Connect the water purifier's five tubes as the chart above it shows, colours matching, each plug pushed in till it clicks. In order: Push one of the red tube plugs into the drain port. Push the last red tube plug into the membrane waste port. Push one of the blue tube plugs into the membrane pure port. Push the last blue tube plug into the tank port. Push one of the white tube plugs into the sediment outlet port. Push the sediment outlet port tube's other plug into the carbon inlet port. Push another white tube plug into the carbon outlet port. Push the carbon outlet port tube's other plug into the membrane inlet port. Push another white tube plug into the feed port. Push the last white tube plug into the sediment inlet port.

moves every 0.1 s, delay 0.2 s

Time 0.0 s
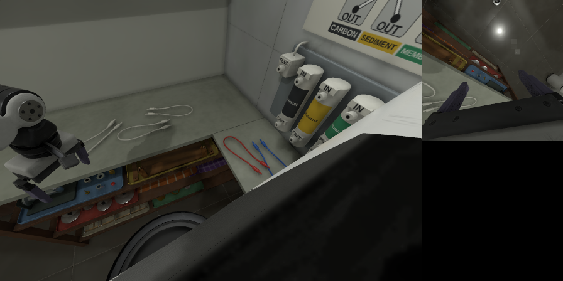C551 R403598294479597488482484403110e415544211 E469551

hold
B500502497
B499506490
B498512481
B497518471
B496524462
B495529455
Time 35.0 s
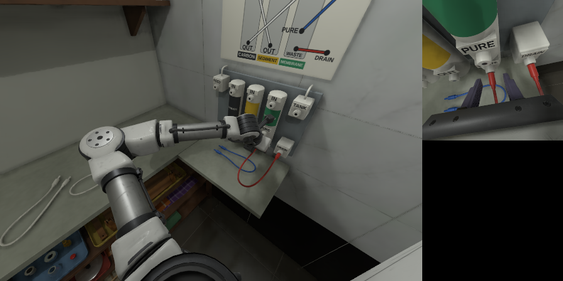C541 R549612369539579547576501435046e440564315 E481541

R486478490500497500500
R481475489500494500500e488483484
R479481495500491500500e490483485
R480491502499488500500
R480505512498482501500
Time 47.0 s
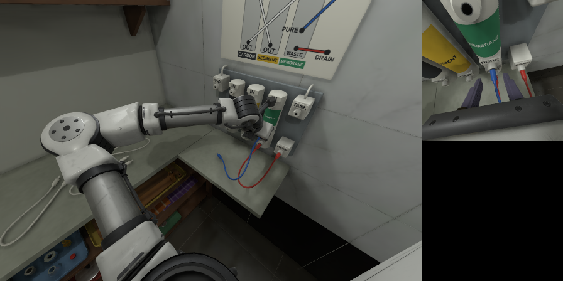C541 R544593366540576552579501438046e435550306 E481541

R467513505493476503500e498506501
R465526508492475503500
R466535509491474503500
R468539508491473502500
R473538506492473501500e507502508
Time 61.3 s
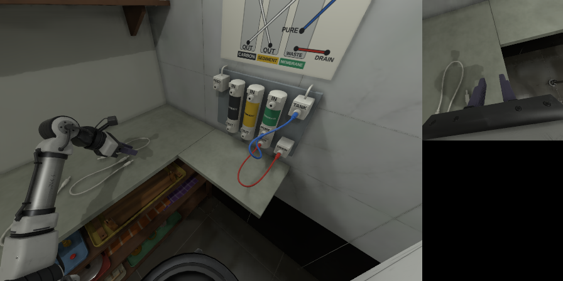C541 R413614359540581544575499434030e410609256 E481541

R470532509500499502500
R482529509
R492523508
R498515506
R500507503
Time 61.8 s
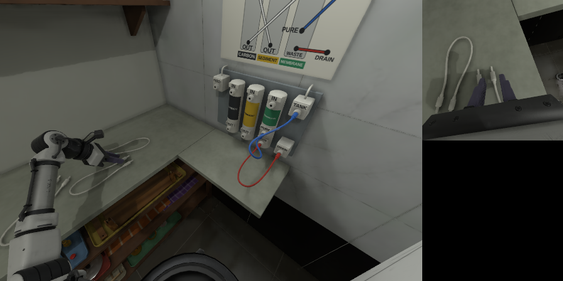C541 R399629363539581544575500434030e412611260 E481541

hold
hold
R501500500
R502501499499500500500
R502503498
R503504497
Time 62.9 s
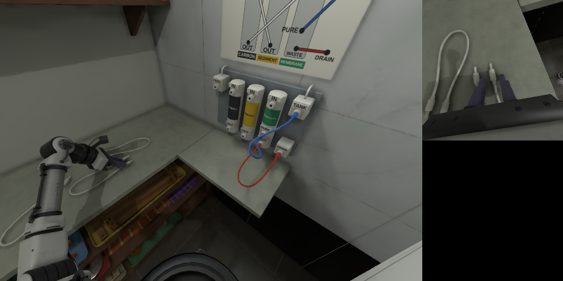C541 R400634363539582543575500434030e412614259 E481541

R501505501
R502504502
R503503503
R504503504e499498501
R504502504
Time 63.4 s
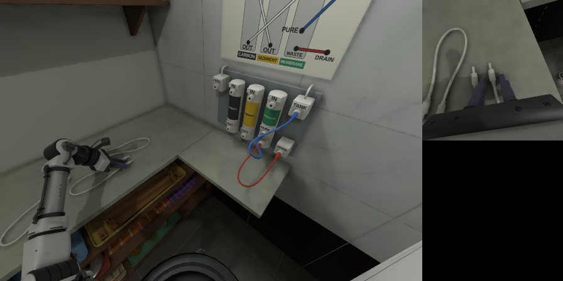C541 R401637363539582543575500433030e413615259 E481541

R504502503
R504502503
R504503504
R499500500
hold
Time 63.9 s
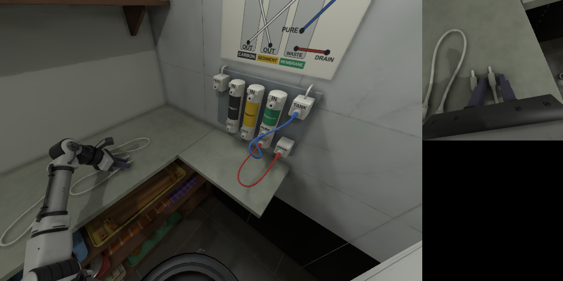C541 R403637365538582543575500434030e413615260 E481541

hold
hold
hold
hold
R500500500500500500470
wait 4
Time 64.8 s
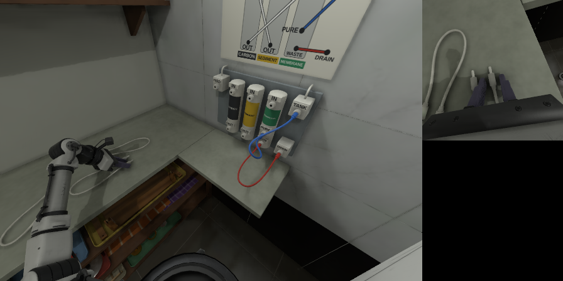C541 R403637365539582543575500433030e413615260 E481541

hold
hold
hold
R503492502
R508483506500501500500
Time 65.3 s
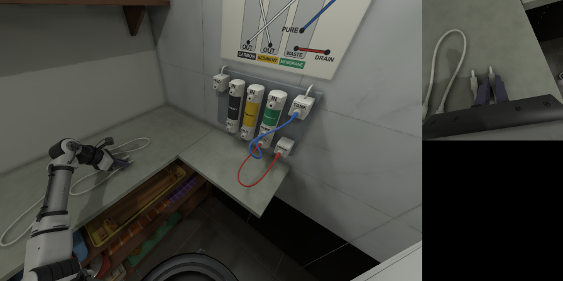C541 R403637365539582543575500433013e413615260 E481541

R516476512500503500500
R523473518500504500500
R529472524500505500500
R532472526500505500500e501481526
R534474526500506500500e502480527
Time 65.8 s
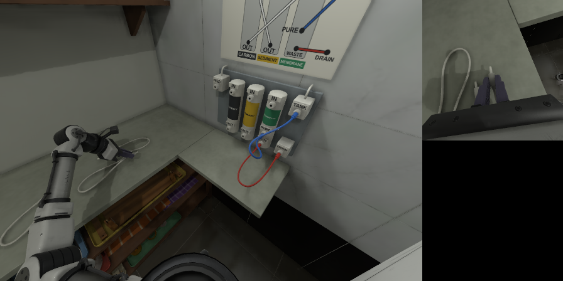C541 R412625373541582541571500429013e412609268 E481541

R534475527500506500500e505482529
R534476528500506499500e508483531
R535477528501506499500e509481531
R535478527501505500500
R535478527500505500500
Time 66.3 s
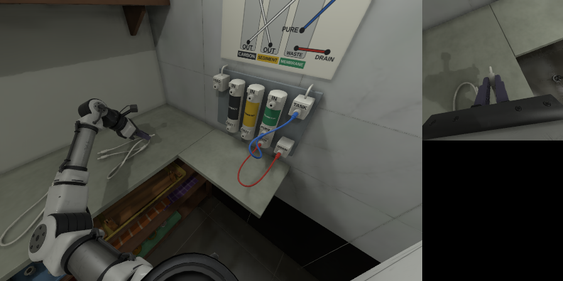C541 R431611388546582536562499422013e416598285 E481541

R536478526500506500500
R538479525501507500500
R540480524501507500500
R541481522500506500500e520481527
R542483519500507500500e521482525
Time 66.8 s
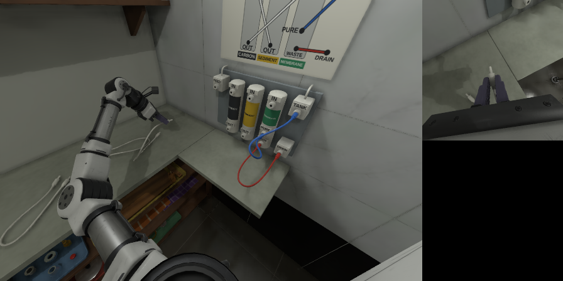C541 R451600402550581530553500415013e425589302 E481541

R544484515501507500500e520486522
R547487511501508499500
R548491506500508499500
R549495498500508499500
R549500491501508499500e509506508
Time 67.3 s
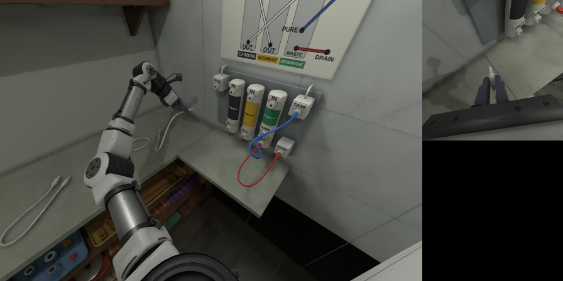C541 R476592410554581523540500408013e437582315 E481541

R546504484501507499500e503509503
R544507479500505499500e499513498
R541510475500501499500
R538513472500497500500
R533515469500492500500
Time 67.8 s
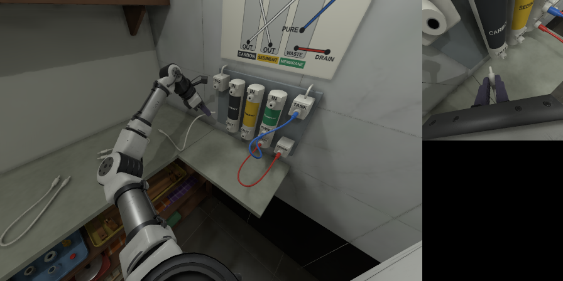C541 R501594401557580519531500405013e438588315 E481541

R528517466499488500500e486518484
R522519465499483500500e483516480
R517521465499480500500e484514480
R515520468499479500500
R515519475499481500500
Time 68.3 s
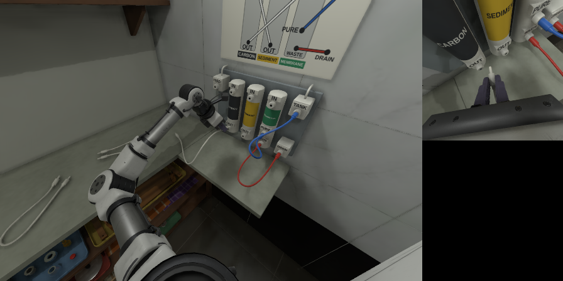C541 R516605383549581533555500417013e430598306 E481541

R517516486499484500500
R519513496499488500500
R517509503499493500500
R512505507
R506502506
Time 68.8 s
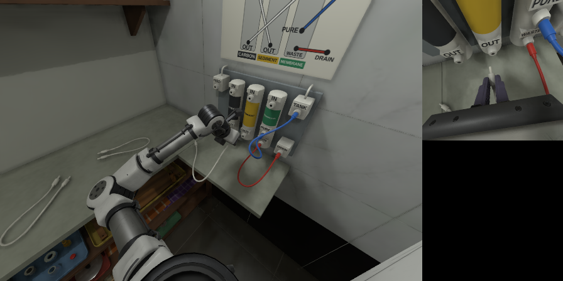C541 R525613377539581544575500434013e432600307 E481541

hold
hold
hold
hold
hold
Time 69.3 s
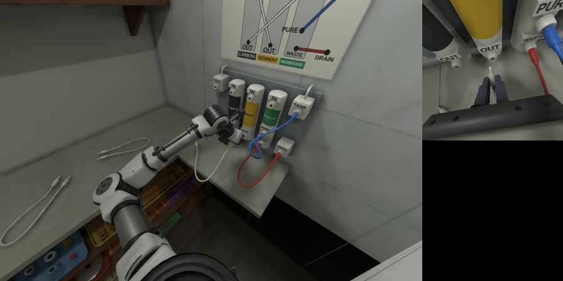C541 R526613378538581544575500434013e433600308 E481541

hold
R501500500
R503499499501499500500
R505499499
R506498499501500499500
R505498499501500499500
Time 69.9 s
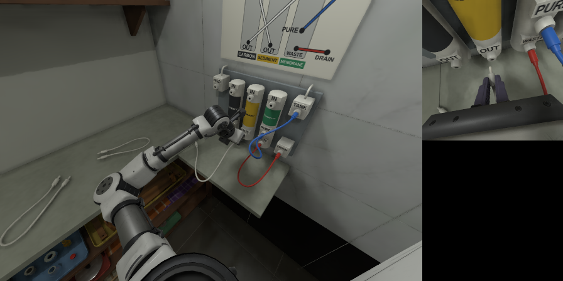C541 R528613378538581545576500435013e434600309 E481541

R505499500
R504500503
R504500504
R504500504
R504500504
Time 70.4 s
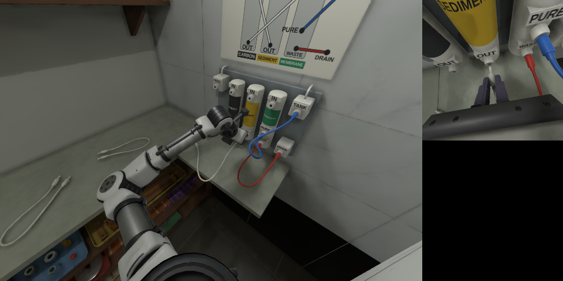C541 R530613379539580546576500435013e435600310 E481541

R503500504
R503500504
R504500505
R505501505
R505501506
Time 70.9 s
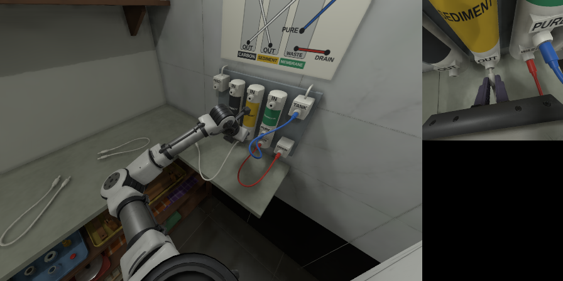C541 R532612381539580546576500435013e437600312 E481541

R505501506
R506501507
R506501507
R507501508
R507501508
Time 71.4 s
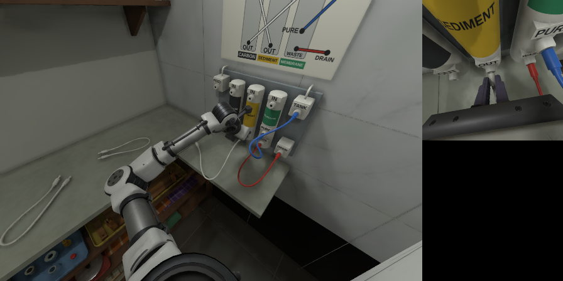C541 R534612383538581545576500435013e439599314 E481541

R508502510501500499500
R501501501500500500500
hold
hold
hold
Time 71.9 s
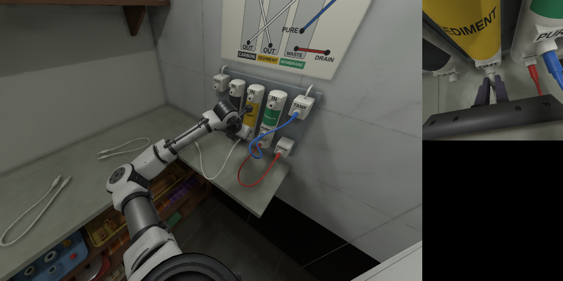C541 R533612382537582544576500435013e439598315 E481541

hold
R501501500
hold
R500501499
hold
hold
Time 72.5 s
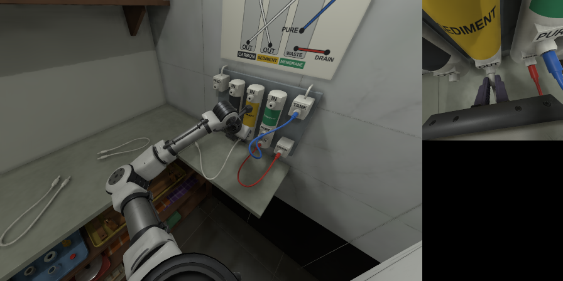C541 R533612383538581544576500435013e439598314 E481541

hold
R500501499500500500517
hold
hold
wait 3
R497496499
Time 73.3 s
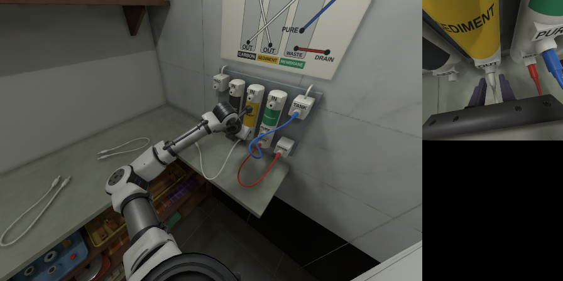C541 R533612382538581545576500435030e439599314 E481541

R492488495499498500500
R484483495500494500500
R476485498500488500500
R469494502500482500500
R464502507500477500500e487495489
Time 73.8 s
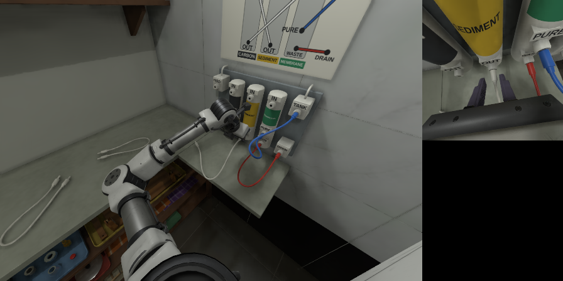C541 R528607381535581547580500440030e436596312 E481541

R462509510499474500500e490496491
R462513512500472500500e493500493
R462516512500471500500
R462519511500471500500
R462521511500472500500
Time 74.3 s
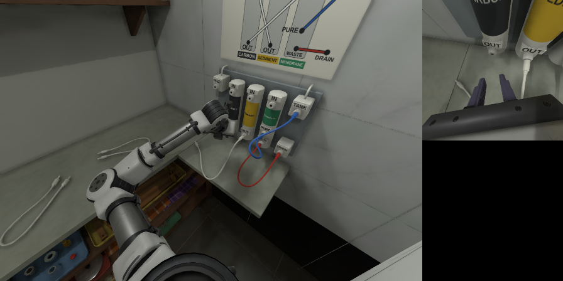C541 R508610385510581558599500483030e431596307 E481541

R461524512499473500500e499507497
R464526513499476500500e500507498
R471528513500482500500e502511498
R481527511500488500500e502511498
R489522509500494500500
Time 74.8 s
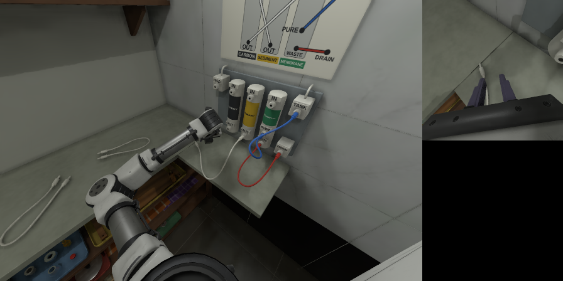C541 R488623392482581555595500532030e431601306 E481541

R495514506
hold
hold
hold
hold
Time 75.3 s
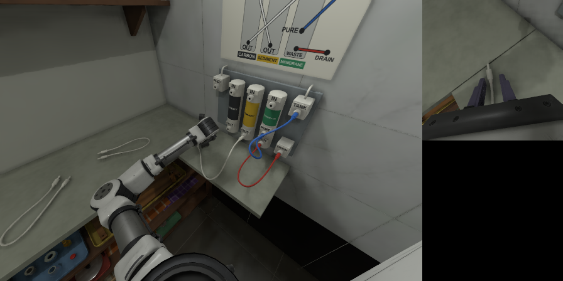C541 R484632395477581553592500539030e432604305 E481541

R500500500
R498501499
R497502498500501500500
R496503498
R496503498500501500500
R497504499
R498505501
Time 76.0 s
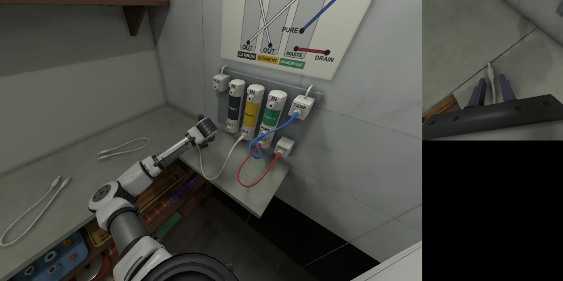C541 R482632394478581554592500538030e430605303 E481541

R499505502
R499505502
R499506501
R499506502
R499504503
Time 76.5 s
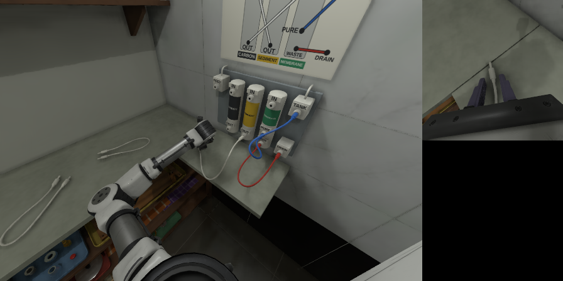C541 R481635395478581554593500538030e430607303 E481541

R499503504
R499502505
R498502505
R498503505
R499503505500501500500
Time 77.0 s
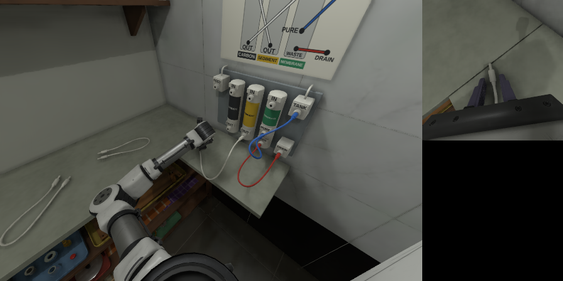C541 R481637397478581554593500538030e431607303 E481541

R499502505
R500500499500500500500
hold
hold
hold
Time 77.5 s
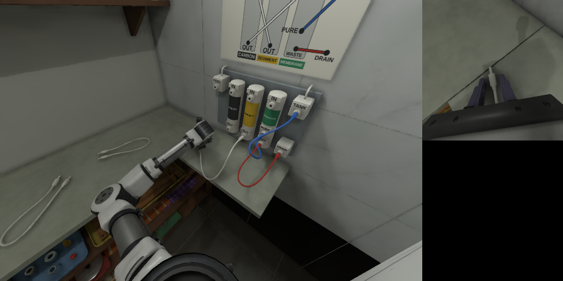C541 R480638397478582554593500537030e431607303 E481541

hold
hold
R500500500500500500470
hold
hold
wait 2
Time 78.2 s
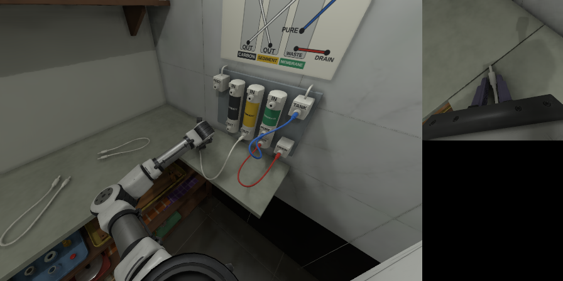C541 R480638397478582554593500537013e431607303 E481541

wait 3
R500489499500501500500
R502476499500503500500
R506462496500508501500
R510453493500514501500e492477500
R514449491501521500500e489475496
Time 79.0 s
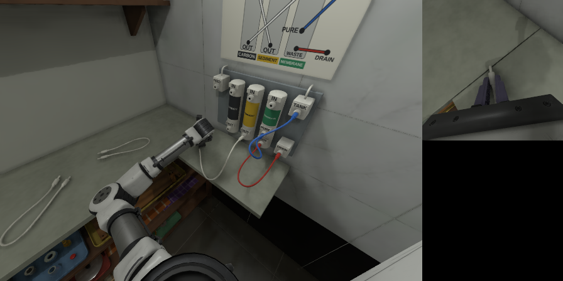C541 R481631397480582554594500534012e430603304 E481541

R518449489501526500500e489478494
R519448488501528500500e492479496
R519447489500528500500e495479499
R520446489500528500500e499479503
R522447490500528500500e503477507
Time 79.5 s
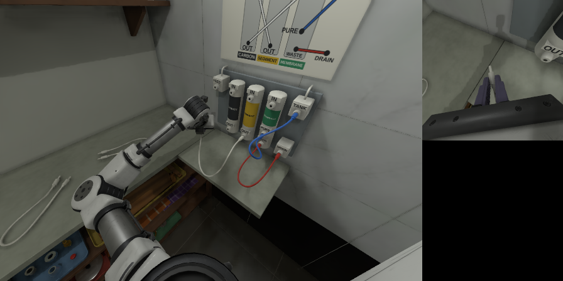C541 R490603391505581559600500491012e426591303 E481541

R523449491501527500500e508478511
R524453493501525499500e510478513
R524464499500521499500
R524475506500515500500
R520486511500509500500
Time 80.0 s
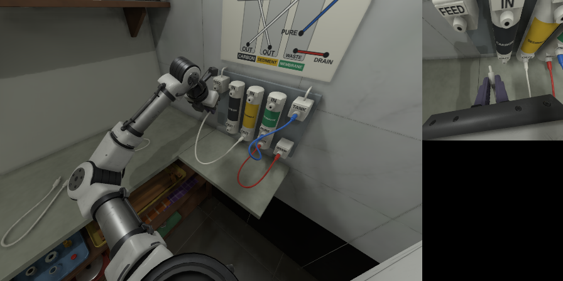C541 R502575387533581549583500444012e430579309 E481541

R515495511
R507499507
R502500502501500500500
hold
hold
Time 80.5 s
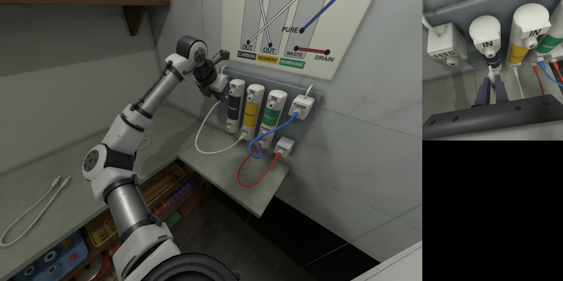C541 R510570391539581545576500435012e436576314 E481541

hold
hold
R500500500
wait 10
R501499500
R502497500
R503495500
R503495500
R503496500
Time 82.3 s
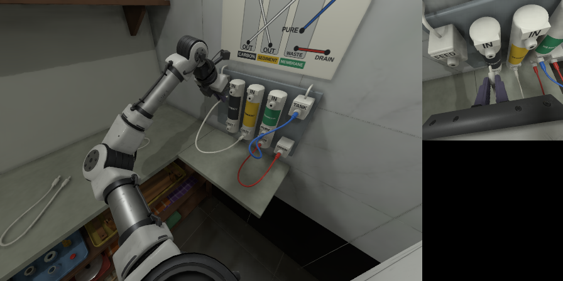C541 R511569391539580545576500435012e436575314 E481541

R503496500
R504495500
R504496501
R504499503
R504500504
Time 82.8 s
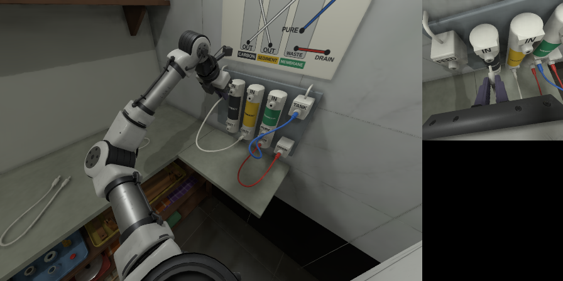C541 R513566391539580545576500435012e438573315 E481541

R504500504
R503500504
R503500504
R504500505
R505501505
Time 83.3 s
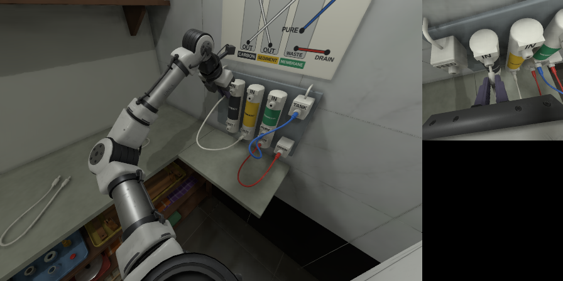C541 R515566393539580545576500435012e440572317 E481541

R505501505
R505501506
R505501506
R506501507501500499500
R507501508
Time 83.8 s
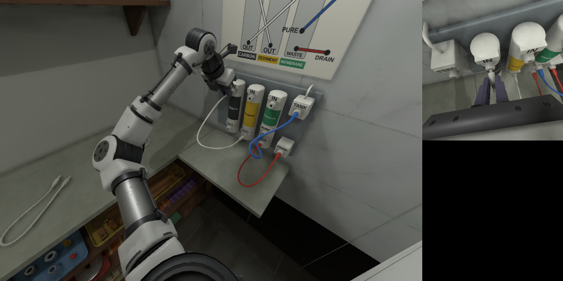C541 R516566395538581544576500435012e442572319 E481541

R508501509501500499500
R508502509
R509502510501500499500
R501502501500500500500
R500502501
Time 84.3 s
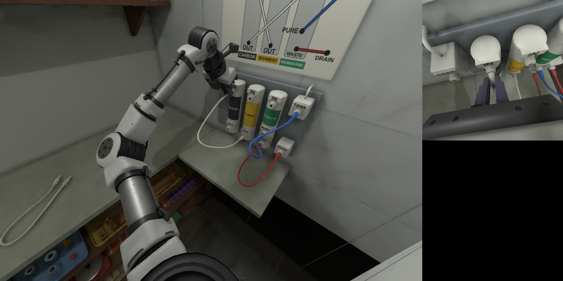C541 R518566397538582543575499434013e444571320 E481541

hold
hold
hold
R501502500
hold
R500501500
